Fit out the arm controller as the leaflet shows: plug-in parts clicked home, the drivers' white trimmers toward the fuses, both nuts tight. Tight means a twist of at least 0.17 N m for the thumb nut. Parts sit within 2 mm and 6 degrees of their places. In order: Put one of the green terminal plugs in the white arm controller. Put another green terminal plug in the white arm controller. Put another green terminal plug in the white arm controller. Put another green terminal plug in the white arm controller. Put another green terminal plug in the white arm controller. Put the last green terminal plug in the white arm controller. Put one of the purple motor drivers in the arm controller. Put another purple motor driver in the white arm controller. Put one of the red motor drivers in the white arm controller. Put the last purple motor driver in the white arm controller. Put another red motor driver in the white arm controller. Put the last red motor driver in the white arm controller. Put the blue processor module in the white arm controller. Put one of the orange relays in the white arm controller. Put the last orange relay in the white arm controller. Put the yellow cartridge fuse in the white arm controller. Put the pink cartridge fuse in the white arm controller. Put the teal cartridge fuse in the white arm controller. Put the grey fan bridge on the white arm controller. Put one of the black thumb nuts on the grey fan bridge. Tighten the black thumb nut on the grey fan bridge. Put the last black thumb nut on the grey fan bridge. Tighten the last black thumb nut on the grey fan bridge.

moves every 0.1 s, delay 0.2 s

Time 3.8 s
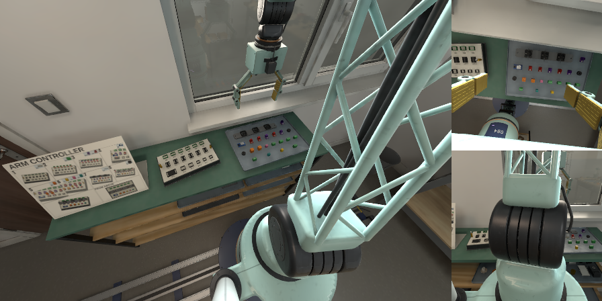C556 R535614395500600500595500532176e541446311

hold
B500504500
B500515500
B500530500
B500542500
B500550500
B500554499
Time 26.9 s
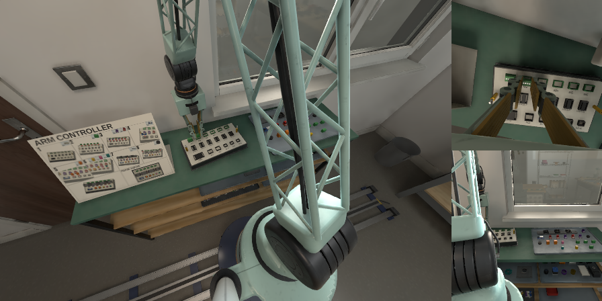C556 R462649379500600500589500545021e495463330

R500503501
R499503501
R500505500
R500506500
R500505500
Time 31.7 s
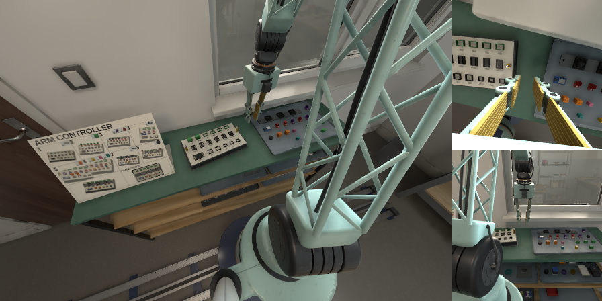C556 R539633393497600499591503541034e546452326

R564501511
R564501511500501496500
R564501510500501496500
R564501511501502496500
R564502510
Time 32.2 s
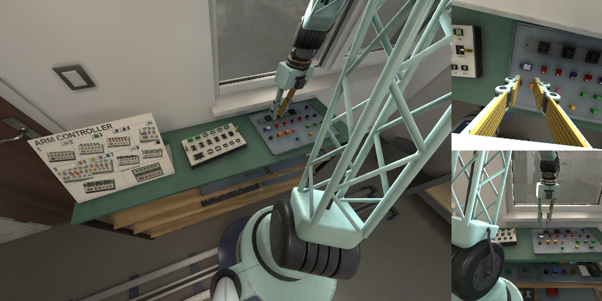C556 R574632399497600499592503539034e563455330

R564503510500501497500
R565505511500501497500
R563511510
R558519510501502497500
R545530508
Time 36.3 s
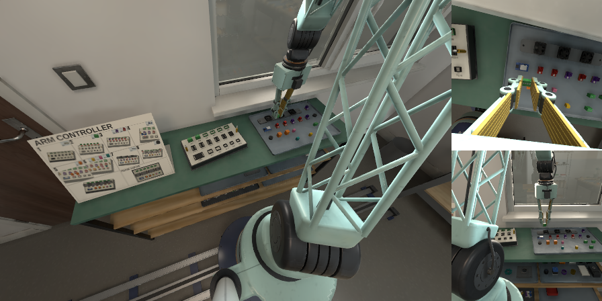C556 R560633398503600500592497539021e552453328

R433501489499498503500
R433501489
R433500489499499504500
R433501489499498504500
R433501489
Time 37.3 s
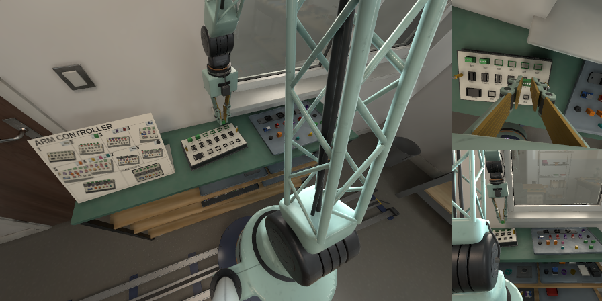C556 R488634387503600501590497544021e515454323

R461531494
R480531497
R494525498
R500516499
R500508500
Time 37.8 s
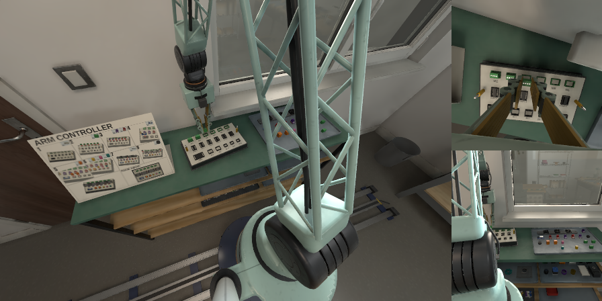C556 R471647384501600500589499545021e501462331

hold
hold
R500503499
R500506500
R500507500
R500506500
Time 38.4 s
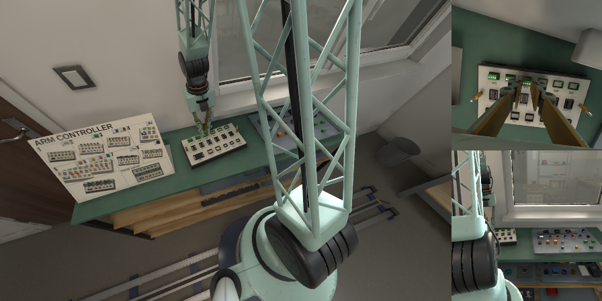C556 R471650384500600500590500545021e501463334

hold
R500505500500500501500
hold
hold
R500503500
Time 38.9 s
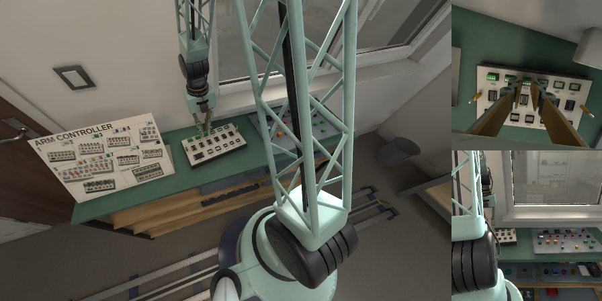C556 R471651384499600500590501545021e500464335

R500506500
R500507499
R500508499
hold
hold
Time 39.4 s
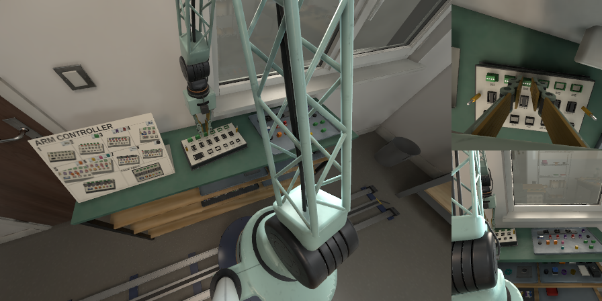C556 R471653384499600501590501545021e500464335

R501503500
R501499500
R501498499
hold
hold
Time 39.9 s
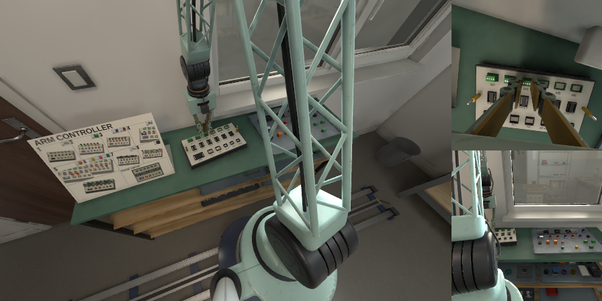C556 R471652384499600500590501545021e500464335

R500500500500500500500
hold
hold
hold
R500500500500500499510
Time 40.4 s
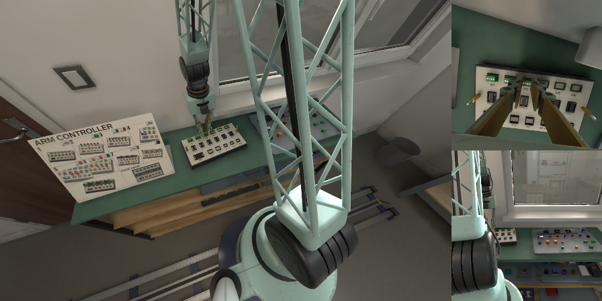C556 R471652384499600501589501545021e500464335

R500500500500500500508
hold
hold
hold
hold
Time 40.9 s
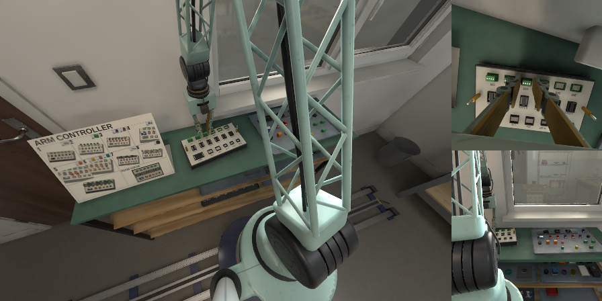C556 R471652384499600501590501545029e500464335

hold
hold
R501485500
R504469501499500499505
R519459502
R535462506
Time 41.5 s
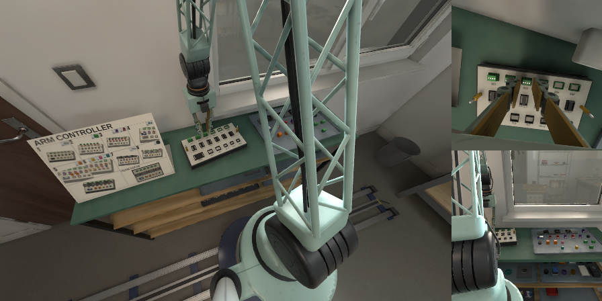C556 R472646385499600500590500545030e503461331

R550472508500501500500
R559485510
R563495511499501499500
R565498510
R565500511500502498500
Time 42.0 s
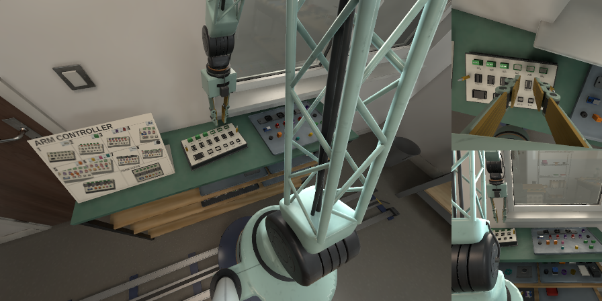C556 R498633389498600500590502544034e523453323

R565500511
R564500510
R564501510500501496500
R565501510500502496500
R564501510
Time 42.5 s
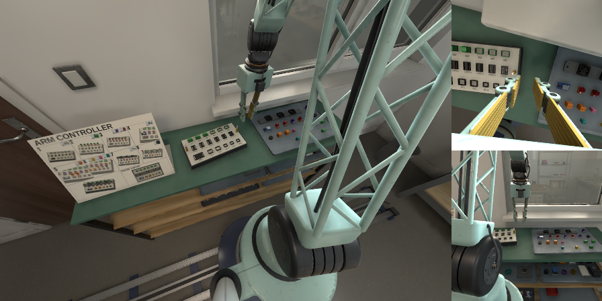C556 R533633395497600500591503542034e541452326

R564500510
R565501511500502497500
R565501510
R565501510
R564501510501501496500
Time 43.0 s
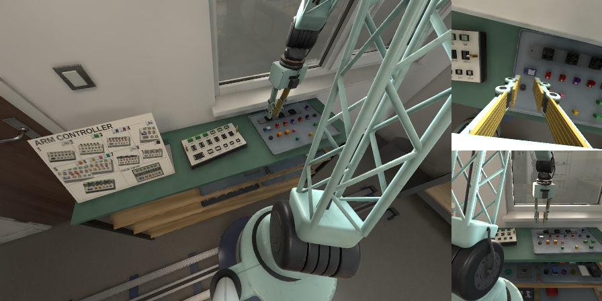C556 R568633401496600499592504539034e559455330

R565501511501502496500
R565501511
R565501511500501497500
R564502511500502497500
R565504511
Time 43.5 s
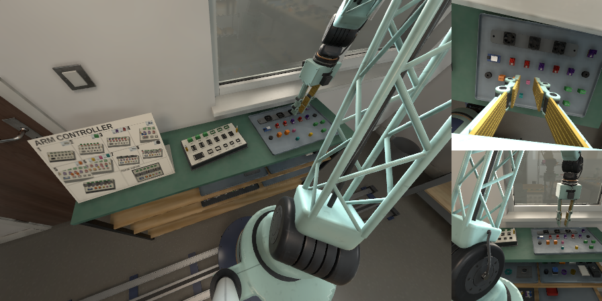C556 R603633407497600500593503538034e577460334

R563511510500501497500
R559519510500501497500
R545529507
R529536505501501497500
R514534503
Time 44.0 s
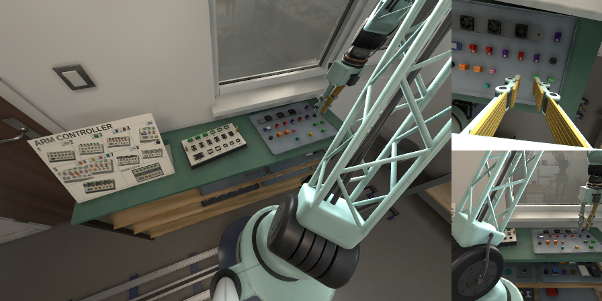C556 R634640412497600499593503536034e595470342

R504526501
R500515500501500497500
R499508500
R499503499
R500501500
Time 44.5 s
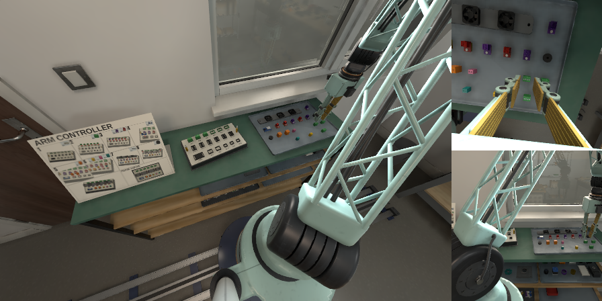C556 R638652413499600500594501535034e600476348

hold
hold
R500510500
R501518500
R501520500
R500514500
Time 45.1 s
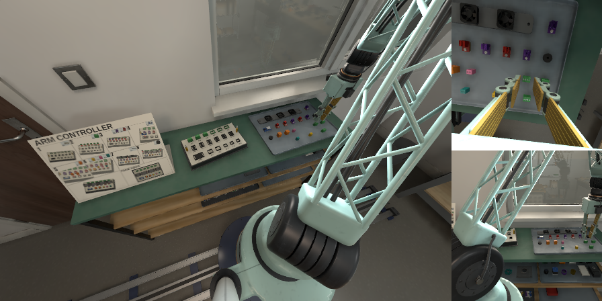C556 R638655413500600500594500535034e601479350

R500509500
R500506500500500500477
hold
hold
hold
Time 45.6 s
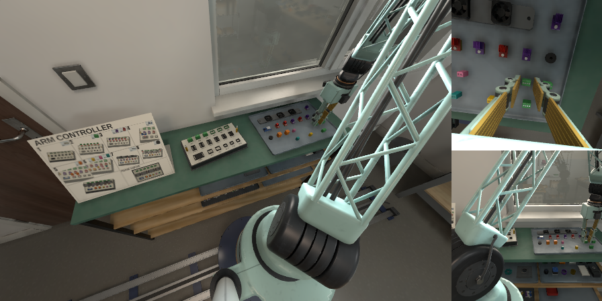C556 R638661413500600500594500535033e603481353

hold
hold
hold
hold
R500487500
R499471500
